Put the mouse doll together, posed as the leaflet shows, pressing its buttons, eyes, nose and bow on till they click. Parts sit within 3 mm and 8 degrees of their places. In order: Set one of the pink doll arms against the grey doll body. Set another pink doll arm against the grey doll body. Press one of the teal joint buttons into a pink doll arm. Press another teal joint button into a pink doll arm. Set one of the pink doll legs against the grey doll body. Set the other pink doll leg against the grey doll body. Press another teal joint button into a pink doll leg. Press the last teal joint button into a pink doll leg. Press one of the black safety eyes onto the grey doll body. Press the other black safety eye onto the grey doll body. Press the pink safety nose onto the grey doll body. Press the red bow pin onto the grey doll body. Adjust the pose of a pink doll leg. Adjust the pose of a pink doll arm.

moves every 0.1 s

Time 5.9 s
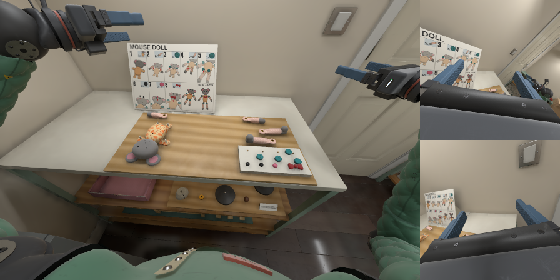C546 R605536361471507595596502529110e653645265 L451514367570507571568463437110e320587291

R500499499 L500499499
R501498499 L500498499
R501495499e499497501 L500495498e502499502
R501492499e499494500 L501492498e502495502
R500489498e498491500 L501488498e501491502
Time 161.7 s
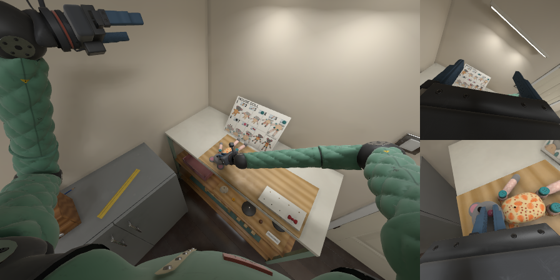C546 R519689398454560565582500558014e648597322 L451514366570507571568463437110e346615311

R501495499
R501493499
R501494498
R501495497500500500500
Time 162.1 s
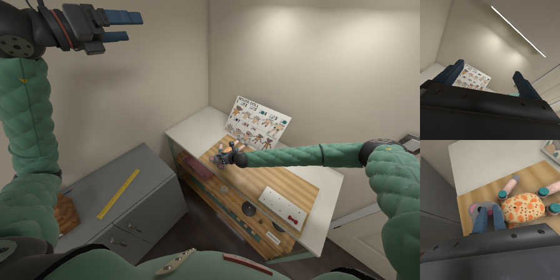C546 R519688397454561564582500558014e648594322 L451514366570507571568463437110e346614310

hold
hold
R500499500
hold
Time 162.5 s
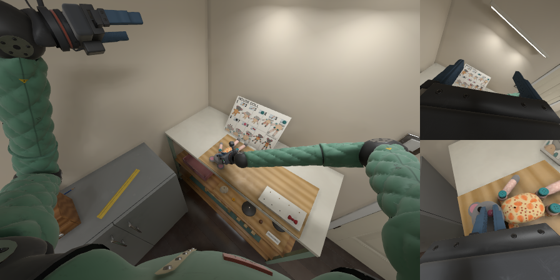C546 R519687397454562564582500558014e648594323 L451514366570507571568463437110e346614311

hold
hold
hold
hold
R501501499
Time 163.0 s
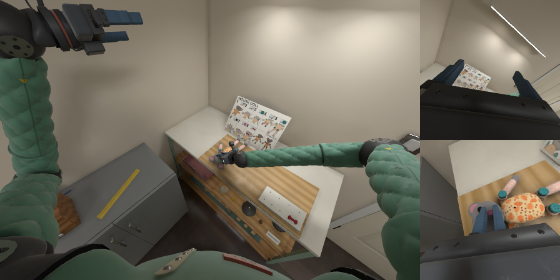C546 R518687397454562564582500558014e648594323 L451514366570507571568463437110e346614311

R501503499500500500510
R501503499500500500508
hold
hold
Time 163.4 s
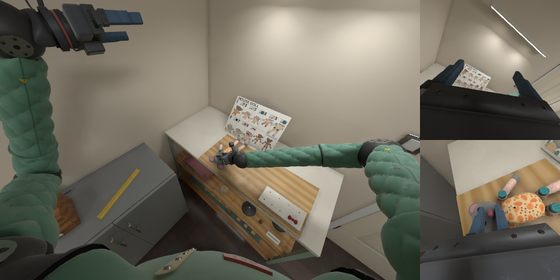C546 R519689397454562564582500558022e648595323 L451514366570507571568463437110e346614311

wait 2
R501495498
R503491496500502500500
R509488491500504500500
R516487483499507499535
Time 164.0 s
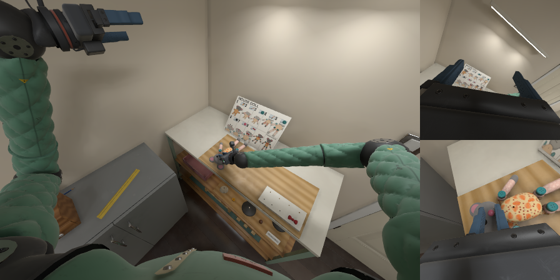C546 R520686396456562565583500556022e650594321 L451514366570507571568463437110e346614311

R526487473498511499500
R532489465497515499500
R538494460497517499500
R541495457497518498500e522504473
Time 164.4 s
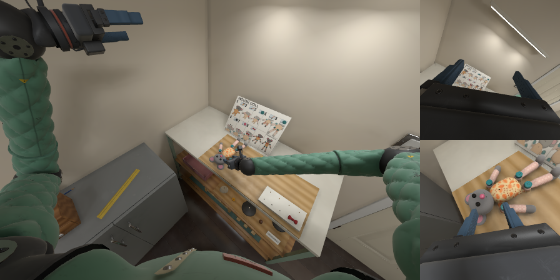C546 R532682383470565570592501538057e659594312 L451514366570507571568463437110e346614311

R541497456497518498500e520504473
R540498457497518499500e519503473
R540500456497518499500
R541501456497518499500
